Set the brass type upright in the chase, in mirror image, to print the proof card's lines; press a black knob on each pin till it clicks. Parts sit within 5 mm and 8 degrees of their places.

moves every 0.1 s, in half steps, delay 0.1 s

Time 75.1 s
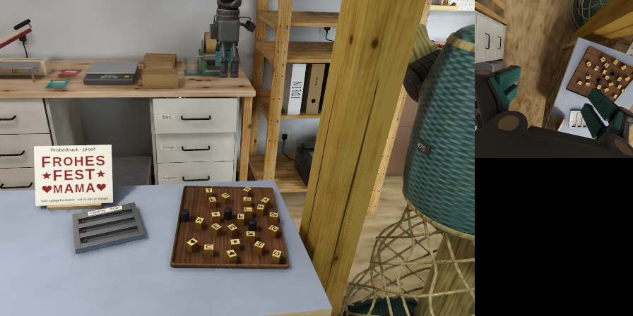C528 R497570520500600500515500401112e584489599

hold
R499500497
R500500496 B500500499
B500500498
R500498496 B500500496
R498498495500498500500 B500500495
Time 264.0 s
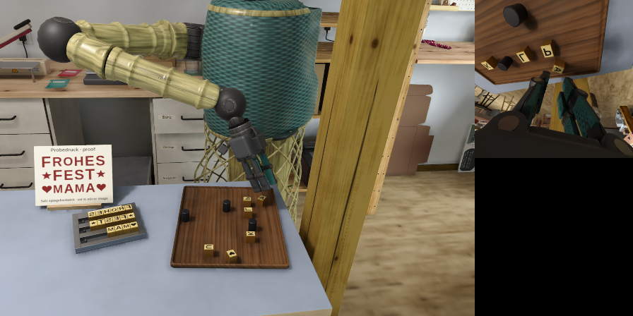C528 R525632466543587474552500585026e388550506

hold
hold
hold
R503512499
R505524498500502500500
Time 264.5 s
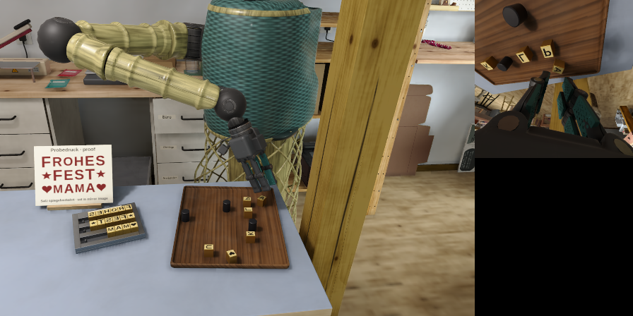C528 R525632466543587474552500585026e388551506

R504530500
R502526501e502526496
R500522500
R500518500
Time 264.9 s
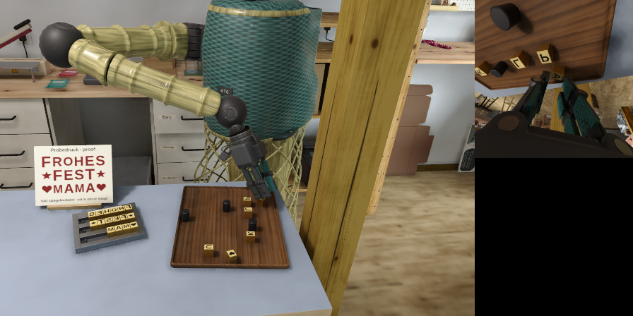C528 R526638466542587474553500585026e389556505

hold
hold
hold
R500500500500500500474
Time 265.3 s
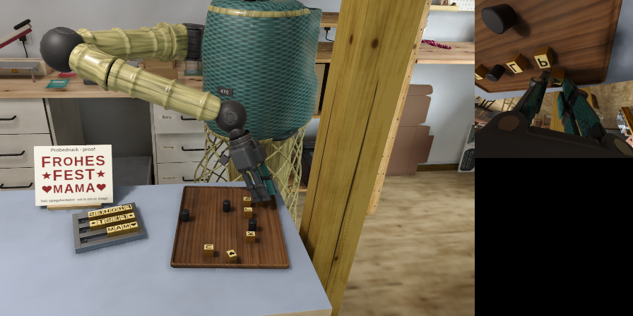C528 R526640465542587474553500585026e389556505

hold
hold
hold
hold
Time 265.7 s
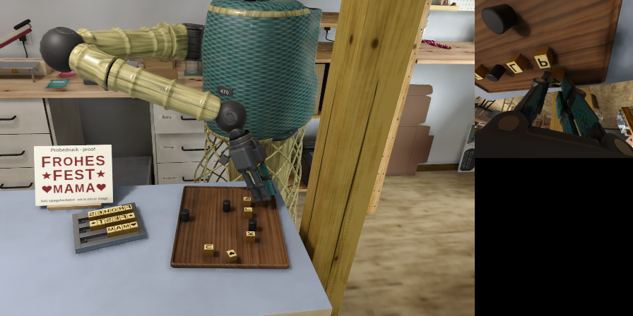C528 R526640465542587474553500585021e389556505

hold
R499484502
R497466501
R493456497500496500500
R482454492500492500500e476472520
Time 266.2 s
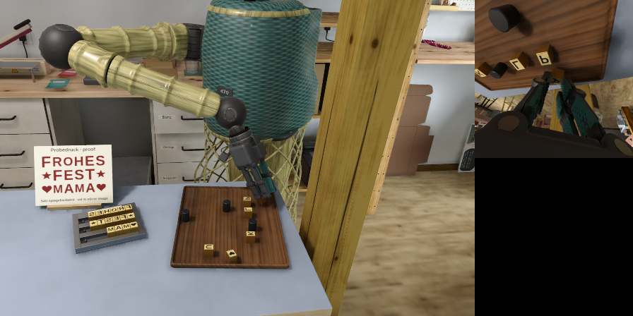C528 R525635466542587474552500585021e388551506

R449460477500484500500e454480539
R413470464500476500500e434494556
R393478455501470498500e420512568
R385484449500468500500e425526566
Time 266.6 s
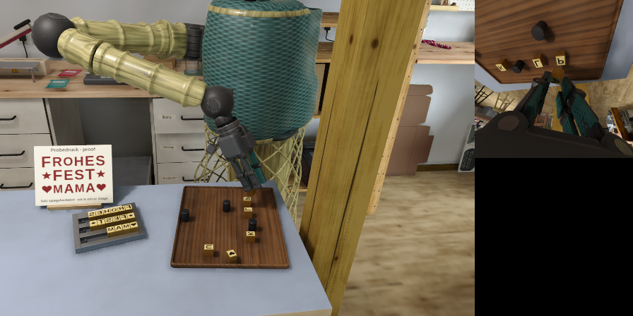C528 R512628460546587480540500592021e375550517

R385490449500468500500e440540557
R384492451499468502500e450540550
R382496450497468501500e459538543
R382496450498468499500e470540533
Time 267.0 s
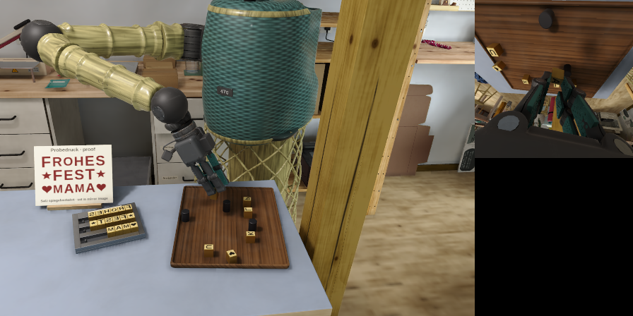C528 R486625450549587492516499599021e363559528

R384500451500466500500e478534525
R385502449499466502500e486528516
R385504449499468502500e496522505
R383504449499468502500e500514500
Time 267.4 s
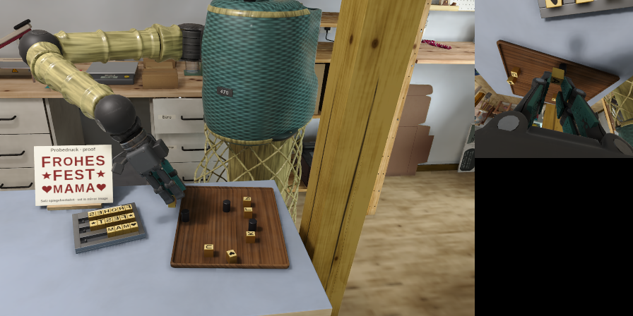C528 R460625439551586505492500600021e360565532

R382510450498468504500e506518492
R386512450498468504500e513512481
R405516458499472502500e516508479
R427520468501478503500e518512479
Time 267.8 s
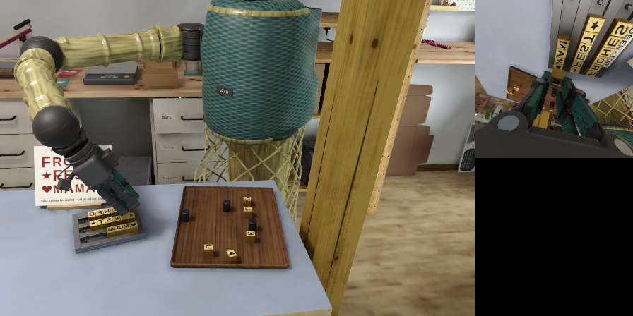C528 R435627429549586516469500595021e362569530

R458520482500488504500
R486520492498494504500
R499514497
R503506499
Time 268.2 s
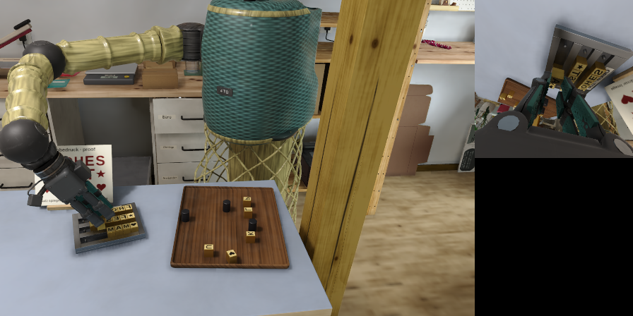C528 R427631426546586520461500592021e363571528

hold
R502500501
hold
hold
R500506500
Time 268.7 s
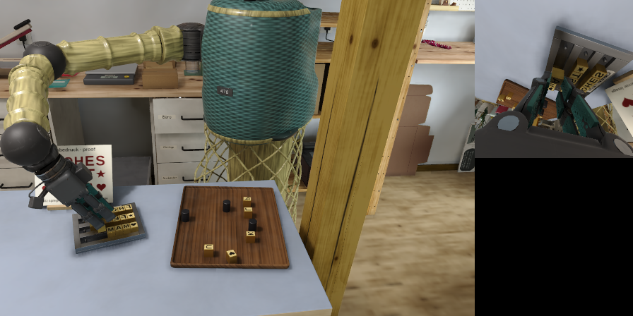C528 R427632426546587520461500592021e363571528

R500514500
R500520500
R503522499
R504522500
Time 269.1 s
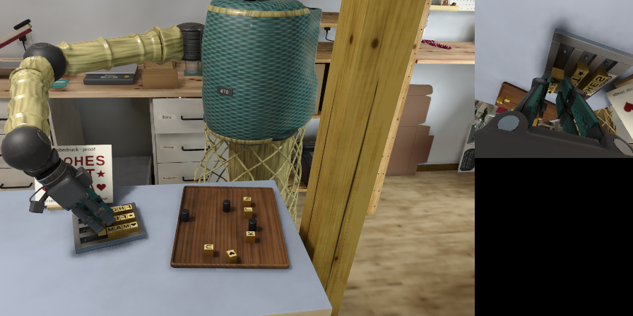C528 R427636425546587520461500592021e364572527

R504520502
R502514501
R502514501e500512500
R503510499e500510500
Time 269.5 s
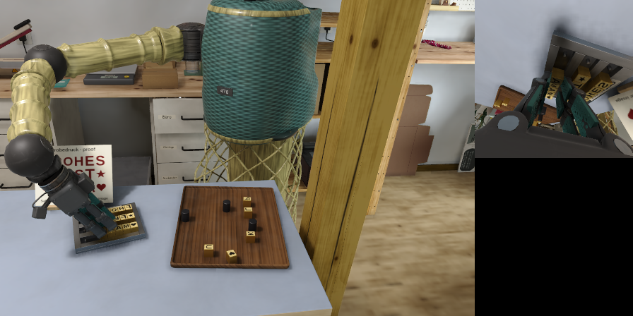C528 R427639426546587520461500592021e364574527

Re500506500
hold
hold
hold
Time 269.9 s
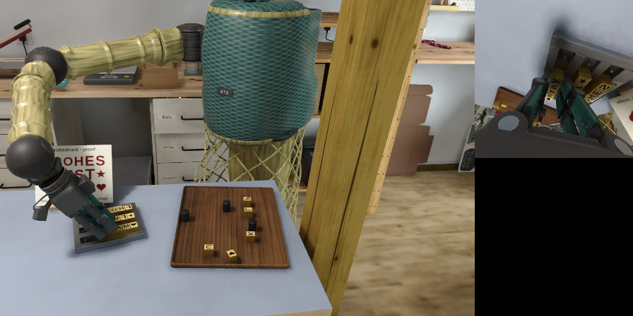C528 R427640426546587520461500592021e364575527

R501502498500500500510
R501502498500500500505
hold
hold
R501496503
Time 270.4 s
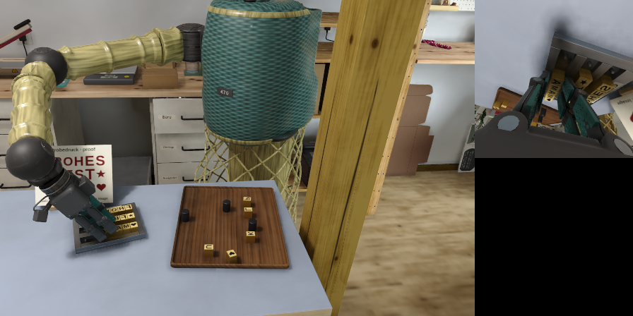C528 R427640425546587520461500592026e364575527

R502484501500502500500
R505470498498508504500
R522462494497532512500
R541464492496558518500
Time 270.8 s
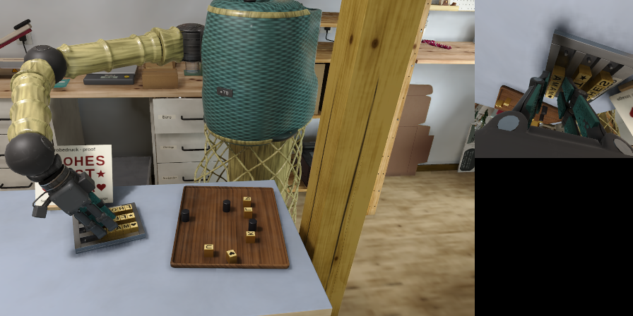C528 R428636425545588517466499594026e363570529

R555470489497570523500e493444510
R560480487498570523508e507446494
R563486486503570523500e523438477
R563486486506572522500e538428464
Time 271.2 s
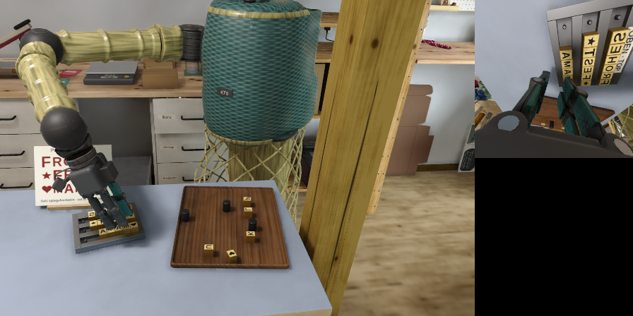C528 R440630423532595495516499599034e364557527

R565492487510572522500e554430452
R565490487513574521500e569430443
R565494487515574520500e580440437
R567494488518574519500e587452436
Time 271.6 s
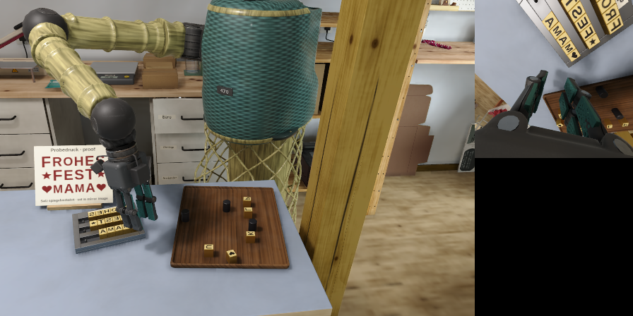C528 R454628420512599491566499575034e378542516

R566494490521574516500e592464435
R568496489523574512500e593476438
R568496489523574508500e585488446
R568498489524574506500e581500450
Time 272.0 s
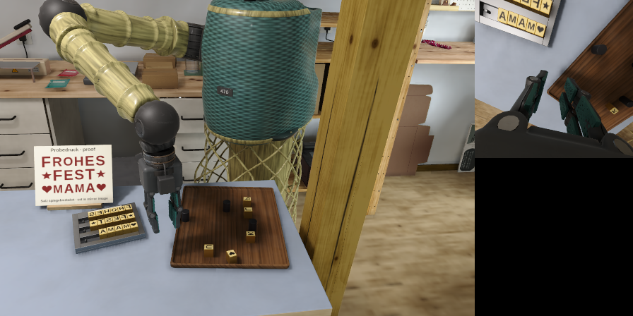C528 R468627417499600504596499529034e398537502

R568498490525574502500e574508456
R568500489525574498500e560522463
R568500489524574495500e548526471
R570502489524574491500e536528477
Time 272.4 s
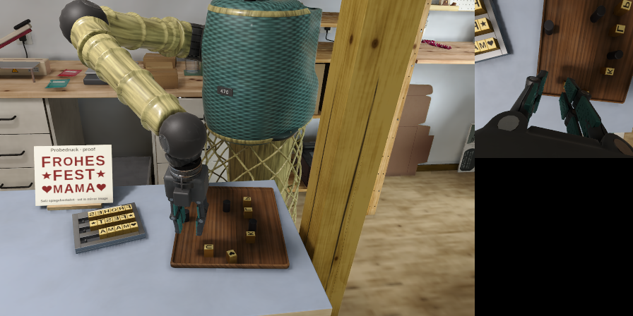C528 R485627414508597524594500467034e412540494

R571502487521574487500e522530484
R569504487520574485500e508530491
R567508488517574481500e493530497
R562512488513570480500e481526503
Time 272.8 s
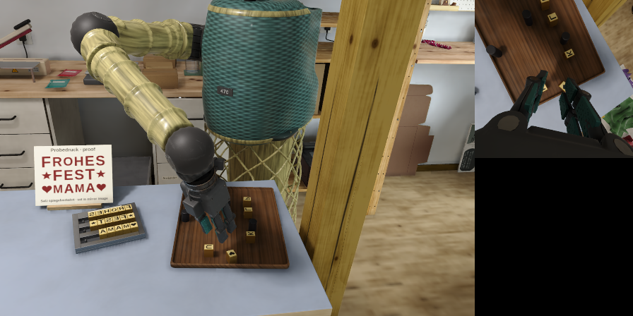C528 R499628411530592527567500426034e415546491

R544518493509550484500e484524502
R519520497504526491500e485516504
R505514498500510496500e490512502
R502508501
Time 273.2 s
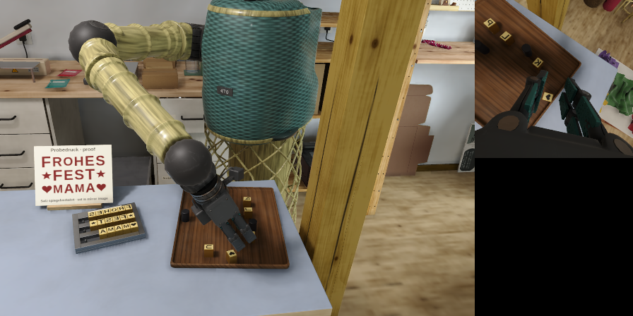C528 R507632410545587521541500409034e413550492

hold
R500502500500500500500
hold
R500500500
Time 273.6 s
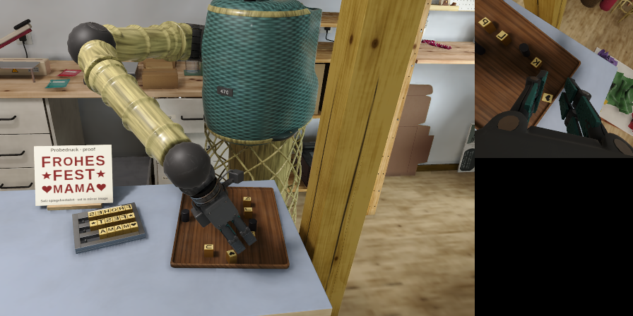C528 R507632410546587521541500409034e412551492

hold
R496506500500502500500
R491516500500504500500
R491524500
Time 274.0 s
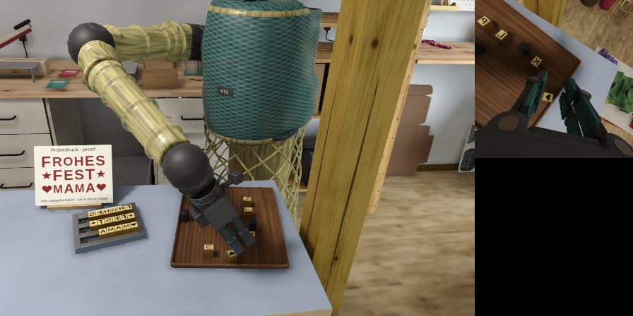C528 R506634410546587520540500408034e412551492

R496528500
R500528500
R502522501
R500512500
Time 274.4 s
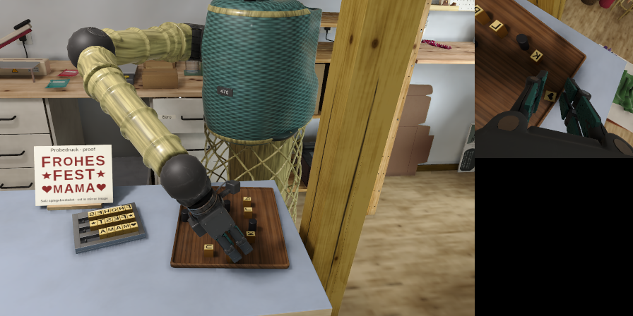C528 R505640410546586520539500408034e412554491

hold
hold
R502500501500500500466
Re497504501
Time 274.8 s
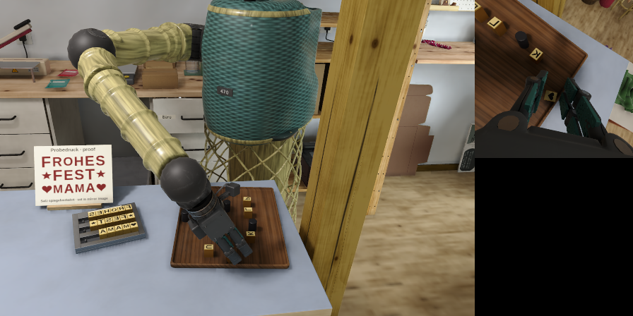C528 R505640410546587520539500408030e412554491

hold
hold
hold
hold
R500482500
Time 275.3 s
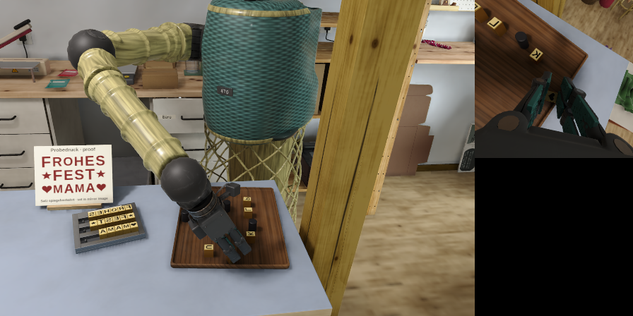C528 R505640410546586520539500408021e412555491

R497464501500498500500
R490452502500484500500e501482503
R476450505500466500500e504494500
R455460509500444500500e511504496
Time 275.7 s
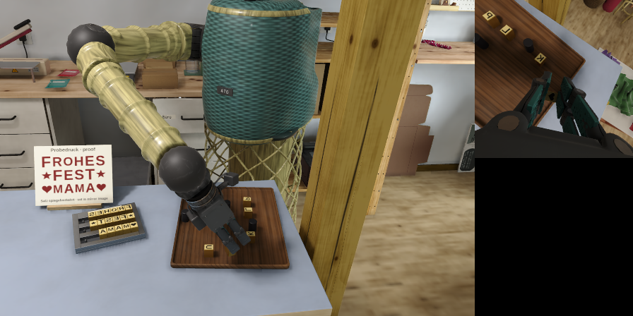C528 R503631411543587525550500414021e412551492

R436474511500428500500e519508491
R427482512502422501500e526504490
R425488513501420503500e526502490
R422490514499420502500e519498491
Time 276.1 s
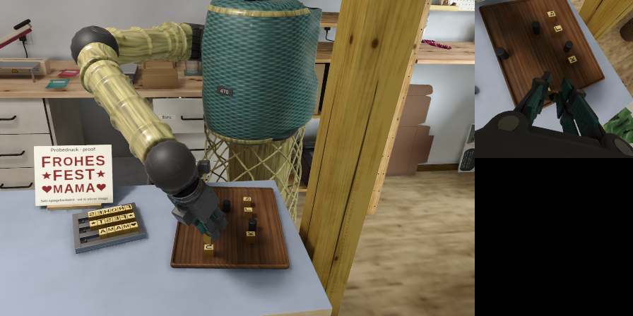C528 R488627413524587544588499453021e416553490

R420492513499420502500e513492495
R420494513501418503500
R423496512501418503500e514456502
R423496510499420502500e506446507
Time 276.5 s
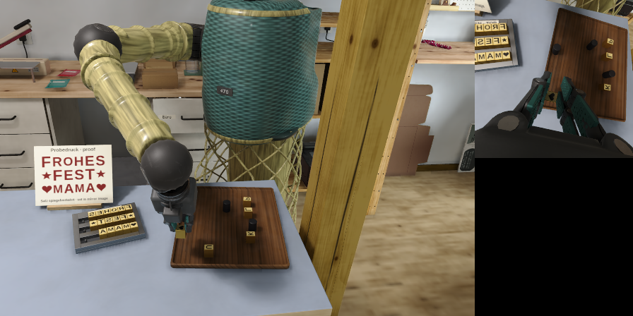C528 R471626416495587550599499511021e418548490

R423496512499420502500e501434513
R420498513499420502500e487438519
R421498511500420500500e472448525
R422500509500420500500e456460531
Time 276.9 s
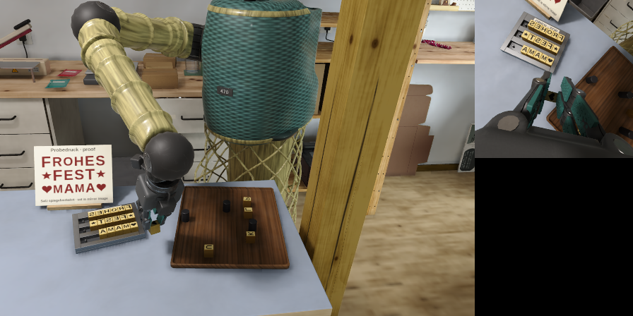C528 R454625419468587538576500565021e414536494

R422500509499422502500e447464536
R423500510499422502500e440464542
R426502509500422500500e433466549
R426504509500422500500e428470556
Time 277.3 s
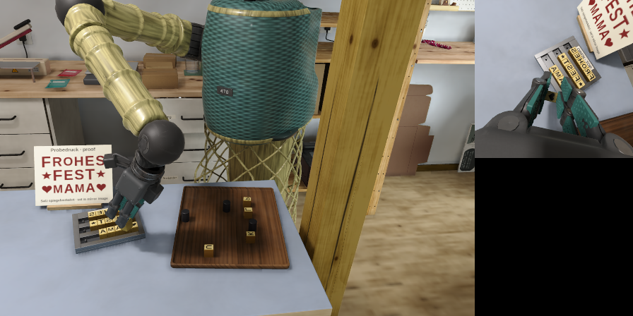C528 R437626420452586513526500596021e402528503

R426508509500422500500e423474562
R430510511500424500500e419484565
R437514509500432500500e424490563
R460520506501454498500e452500540
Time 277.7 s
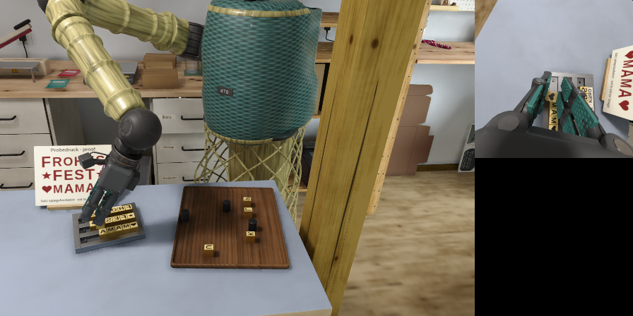C528 R422628423452586485471500596021e385524516

R484520502501478498500e478508516
R500514500500492500500
R501506498
hold
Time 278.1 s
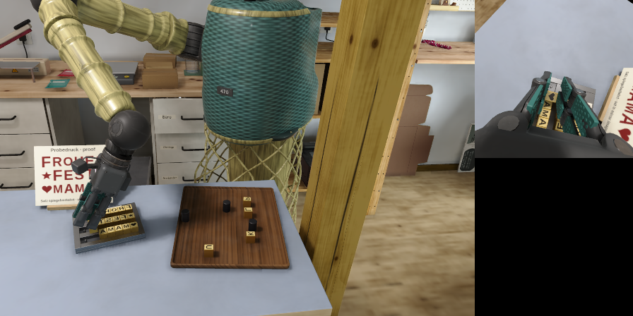C528 R420632423454587480461500592021e382525518

R499500502
hold
hold
R502506501
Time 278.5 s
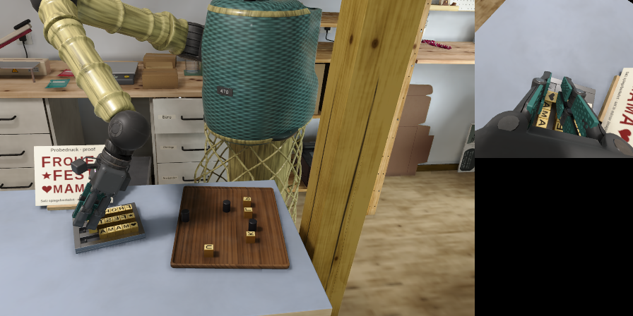C528 R419632423454587480461500592021e382525519

R503514499
R503520499
R502522501
R504520502e499518493
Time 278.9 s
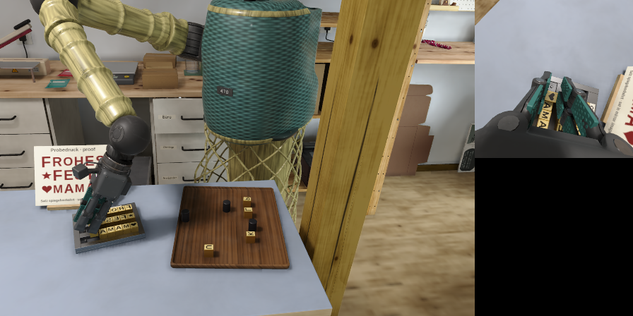C528 R420636423454587480461500592021e383527517

R504516502
R504514502
R504510502
R502506501
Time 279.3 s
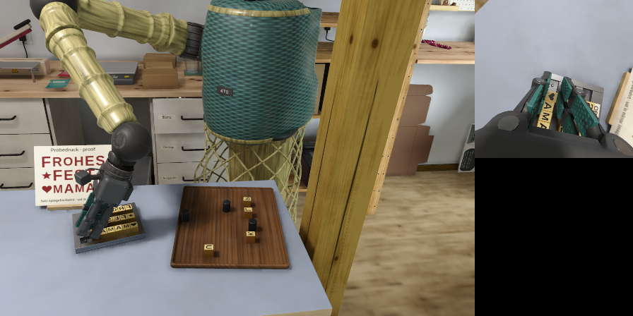C528 R420639423454586480461500592021e383529516

R502504501
hold
hold
R502500501500500500510
R502500501500500500505
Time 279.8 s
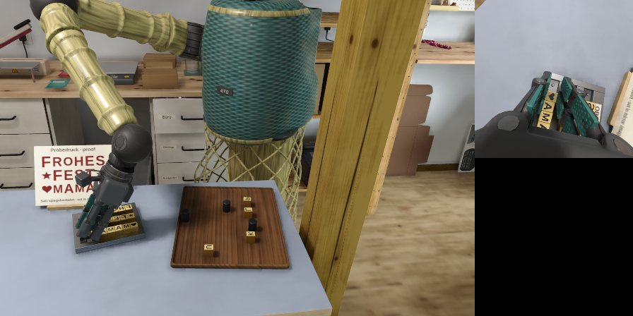C528 R420640423454586480461500592021e383530516

hold
hold
R500496500
R500486500
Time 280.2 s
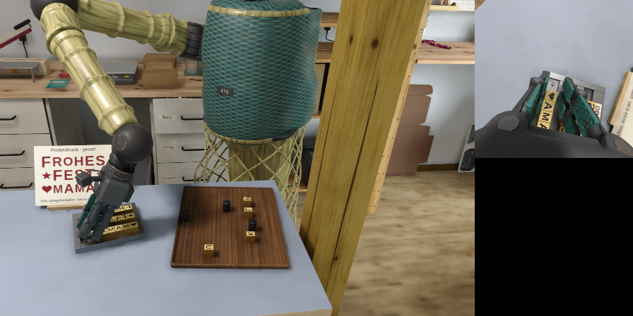C528 R420640423454586480461500592026e383529516

R504472502501500498500
R523460508504500491500e494484513
R547454518507500484508e492486514
R573462532510500478500e493492510
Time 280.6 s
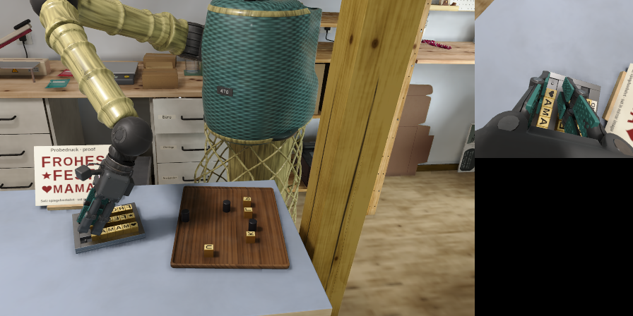C528 R424633424458589482461500592026e382526518

R597474543512500473500e497500503
R611486546515500472500e500510496
R613492547515500472500e499516493
R613500547514500469500e500526489
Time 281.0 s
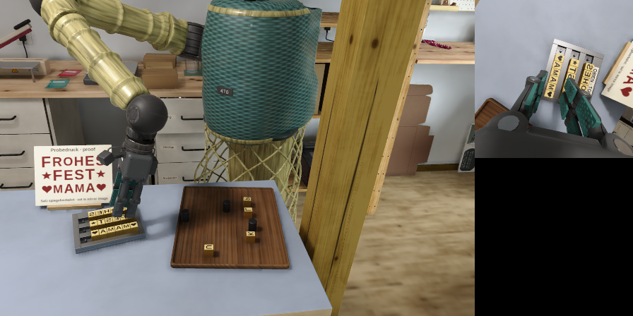C528 R445628433476597490461500592034e381527518

R609506546514500469500e499530488
R592516538511500474500e500536485
R570522529509500480500e502532486
R540526518506500487500e500530489
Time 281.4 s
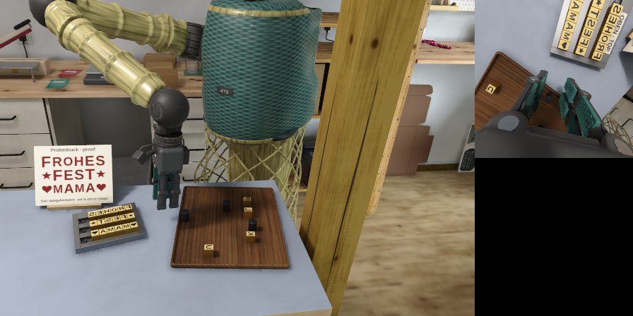C528 R466630442495600498461500592034e382533515

R515522506
R502514501502500496500
R500508500
hold
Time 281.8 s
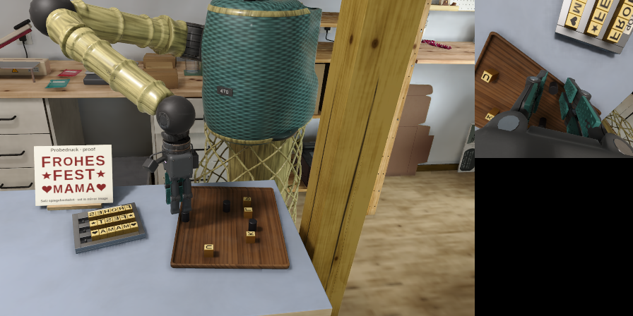C528 R469634443500600500461500592034e382536514

hold
hold
R504508506
R506516511
R505526509
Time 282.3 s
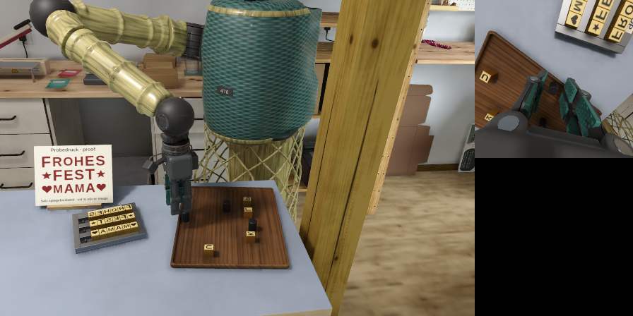C528 R470635444500600500461500592034e382537514

R501530503e501518494
R500528500e501520494
R500520500e502514495
R502510501
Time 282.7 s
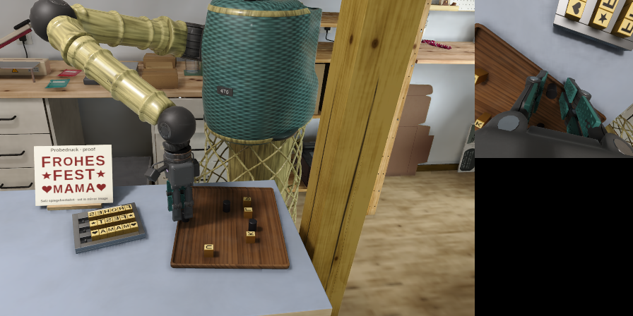C528 R470642445500600500461500592034e382540513

hold
hold
R500500500500500500466
hold
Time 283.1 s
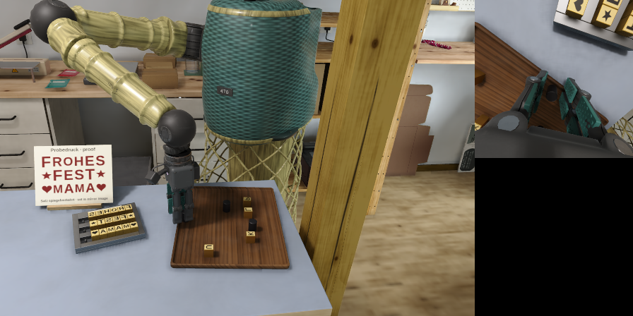C528 R470642445500600500461500592034e382540513

hold
hold
hold
hold
R500484500
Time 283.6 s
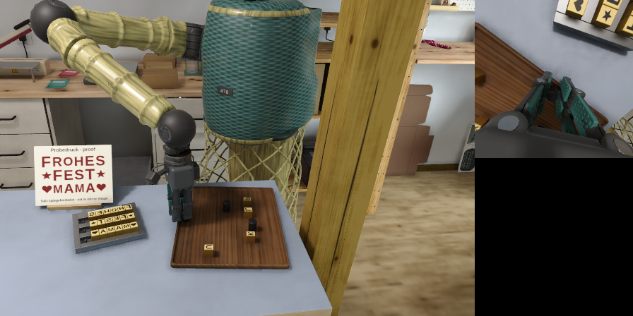C528 R470642445500600500461500592019e382540513

R498466499
R491452500e492478514
R477448498e484478521
R441454494e466482538
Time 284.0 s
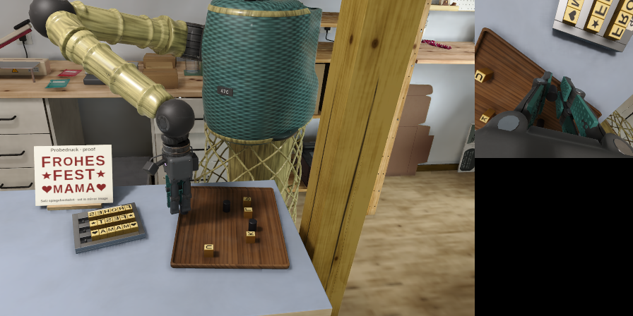C528 R468633445500600500461500592019e380536516

R406466489e452490551
R386478487e444500558
R377488486e446504557
R377494487e449510556
